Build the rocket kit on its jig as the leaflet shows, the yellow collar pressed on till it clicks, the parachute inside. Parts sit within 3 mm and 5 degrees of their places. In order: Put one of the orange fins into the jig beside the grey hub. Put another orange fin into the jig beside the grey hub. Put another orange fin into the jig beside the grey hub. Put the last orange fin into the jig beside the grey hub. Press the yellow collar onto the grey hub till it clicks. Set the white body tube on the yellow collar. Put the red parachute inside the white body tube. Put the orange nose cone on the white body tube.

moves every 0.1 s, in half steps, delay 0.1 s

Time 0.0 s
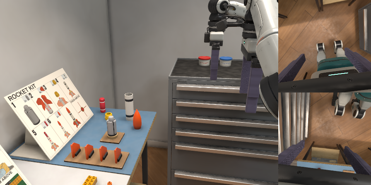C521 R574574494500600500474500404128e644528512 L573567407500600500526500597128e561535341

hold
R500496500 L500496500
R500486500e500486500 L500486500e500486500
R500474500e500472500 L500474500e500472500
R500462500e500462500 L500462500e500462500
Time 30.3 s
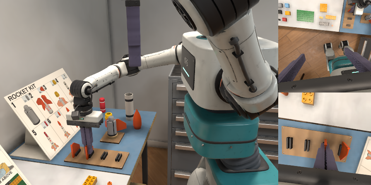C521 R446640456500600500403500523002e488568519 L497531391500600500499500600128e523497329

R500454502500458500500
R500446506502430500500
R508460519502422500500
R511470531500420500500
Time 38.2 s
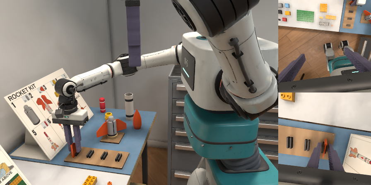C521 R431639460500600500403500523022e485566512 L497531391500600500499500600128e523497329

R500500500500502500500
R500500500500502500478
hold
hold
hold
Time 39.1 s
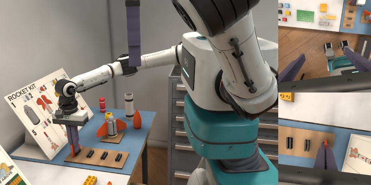C521 R431640460500600500403500523002e485566512 L497531391500600500499500600128e523497329

R502484502500502500500
R506470504500508500500
R517470509500528500500
R531476517500548498500
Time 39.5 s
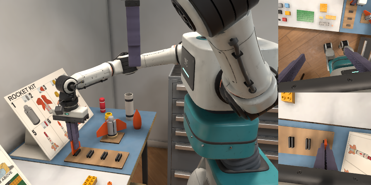C521 R432636461500600500404500529002e485565514 L497531391500600500499500600128e523497329

R536474527500562500500
R542472530500572500500
R546470530500576498500
R546472530500576498500
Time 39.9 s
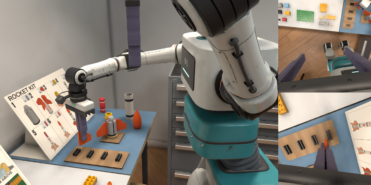C521 R441629467499600500430499572002e489563524 L497531391500600500499500600128e523497329

R544472530500574498500
R546470530500574498500
R546470530500576498500
R546470530500576498500
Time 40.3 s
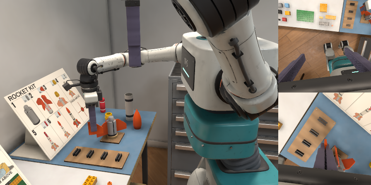C521 R451623473499600500481500598002e494563534 L497531391500600500499500600128e523497329

R544470530500576500500
R544470530500576498500
R544470530500576498500
R544472530500574498500
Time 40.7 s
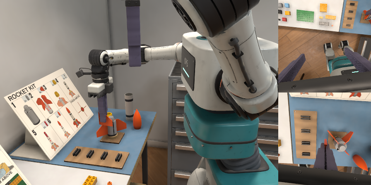C521 R461616480499600500539501592002e500561543 L497531391500600500499500600128e523497329

R540476527500570498500
R534482523500564498500
R523496514500550498500
R509508507500534498500
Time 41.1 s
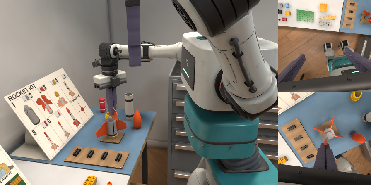C521 R469611486499600500579501561002e505560549 L497531391500600500499500600128e523497329

R502508502500516500500
R500504500500504500500
hold
hold
R500514500
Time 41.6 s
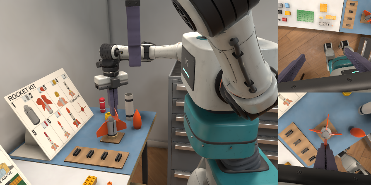C521 R470613486500600500585500552002e507561550 L497531391500600500499500600128e523497329

R498526500
R498526500
R500520500
R502514500
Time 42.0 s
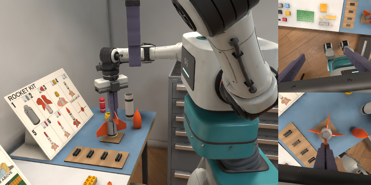C521 R470617486500600500585500552002e507562550 L497531391500600500499500600128e523497329

R500508498
R500506498
R500506500
hold
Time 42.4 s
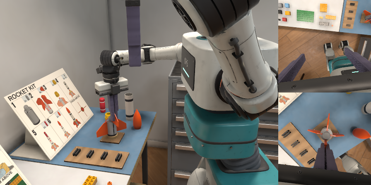C521 R470619486500600500585500552002e507563550 L497531391500600500499500600128e523497329

hold
hold
R500516500
R500530500
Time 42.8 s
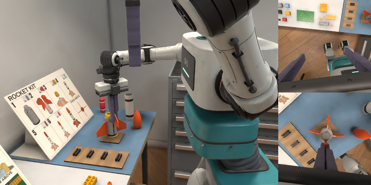C521 R470620486500600500585500552002e507563551 L497531391500600500499500600128e523497329

R500536500
R500538500
R500540500
R498538500
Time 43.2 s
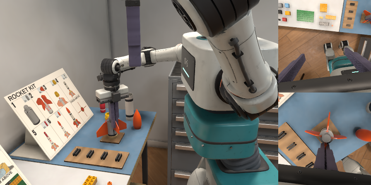C521 R470628486500600500585500552002e508566551 L497531391500600500499500600128e523497329

R500530500
R500518500502502500520
R502508500
R500502500500500500500
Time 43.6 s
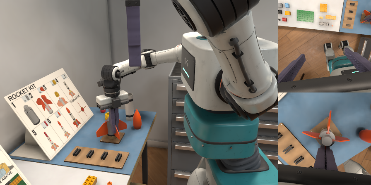C521 R470634486500600500586499552002e509569550 L497531391500600500499500600128e523497329

hold
hold
hold
R500480500
R500456500500500502540
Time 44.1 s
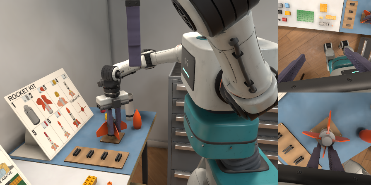C521 R470634486500600500586500552022e509569550 L497531391500600500499500600128e523497329

R500430500500496500500
R500414504500492500500e490460501
R494418520500484500500
R491438541500480498500
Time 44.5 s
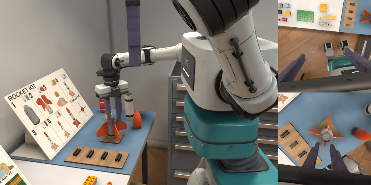C521 R470620486499600500584500554045e508563551 L497531391500600500499500600128e523497329

R485474565500480498500
R479508583500482500500
R476526592500482500500
R476530594500482500500
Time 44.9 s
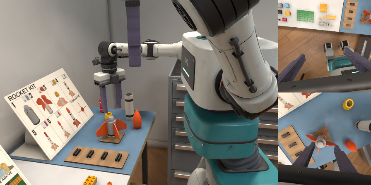C521 R466613500500600500575500566062e514559557 L497531391500600500499500600128e523497329

R476530594500482500500
R476530594502482500500
R476532594502482500500
R476532592502482502500
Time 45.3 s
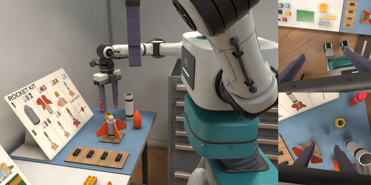C521 R461620521501600500565500576062e523559562 L497531391500600500499500600128e523497329

R479530585500484502500
R482530569500486500500
R488534543502488500500
R494534520502490502500
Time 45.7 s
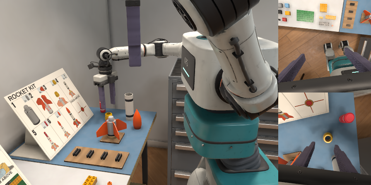C521 R456627540501600499555500584062e527559564 L497531391500600500499500600128e523497329

R498522506
hold
hold
hold
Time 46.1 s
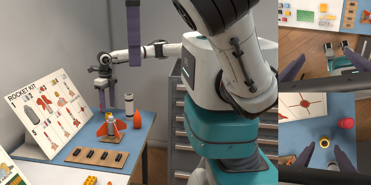C521 R455632542500600500551500586062e527560564 L497531391500600500499500600128e523497329

R500512500
R498526502
R498540500
R500544500
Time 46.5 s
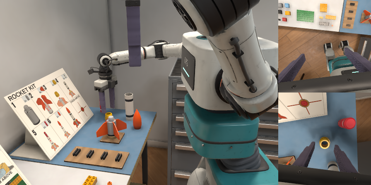C521 R455634542500600500551500586062e527561564 L497531391500600500499500600128e523497329

R500534500
R500522500
R500512500
hold
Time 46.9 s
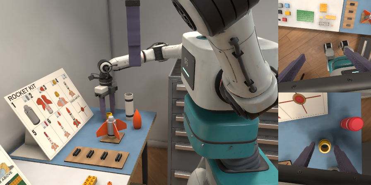C521 R455642542500600500551500586062e527564563 L497531391500600500499500600128e523497329

hold
R500498500500500500460
hold
hold
R500500500
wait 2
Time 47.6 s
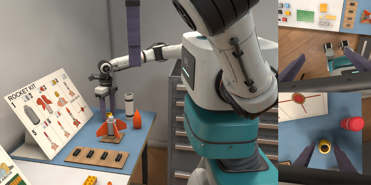C521 R455643542500600500551500586062e527564563 L497531391500600500499500600128e523497329

hold
hold
hold
hold
R500478498
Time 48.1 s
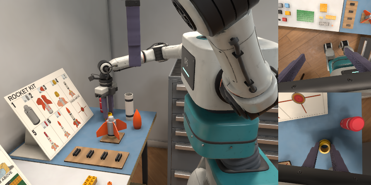C521 R455643542500600500551500586035e527564563 L497531391500600500499500600128e523497329

R500454494
R504432478e498476504
R510420457e494476501
R516430433e488484497
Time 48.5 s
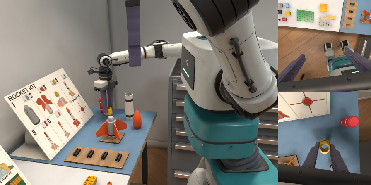C521 R456631539499600500551500586035e527561564 L497531391500600500499500600128e523497329

R517446415
R518456405
R520458403
R520458403
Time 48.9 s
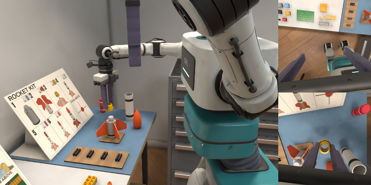C521 R460619520499600501551500586035e523558562 L497531391500600500499500600128e523497329

R520460405
R517464413
R514470425
R510486447
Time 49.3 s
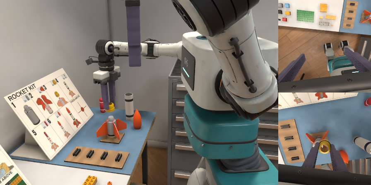C521 R464610500499600501551500586035e513558556 L497531391500600500499500600128e523497329

R506504470
R503508488
hold
hold
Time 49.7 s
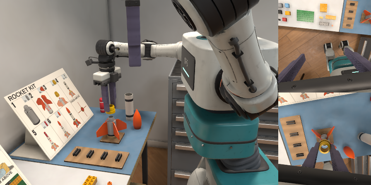C521 R465610494500600500551500586035e509559553 L497531391500600500499500600128e523497329

R500500500
R500502500
R500514500
R500526500
R500526500
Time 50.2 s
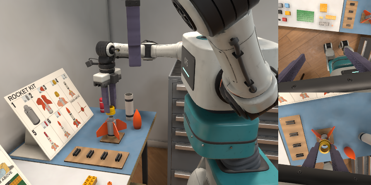C521 R465612494500600500551500586035e509559553 L497531391500600500499500600128e523497329

R500522500
R500520500
R500520500
R500518500
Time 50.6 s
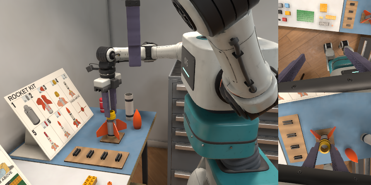C521 R465617494500600500551500586035e510561553 L497531391500600500499500600128e523497329

R500516500
hold
hold
R500500500
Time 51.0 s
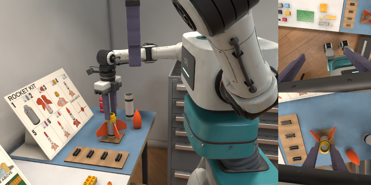C521 R465620494500600500551500586035e510563553 L497531391500600500499500600128e523497329

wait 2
R500506500
R500512500
R500518500
R500522500
R500526500
R500530500
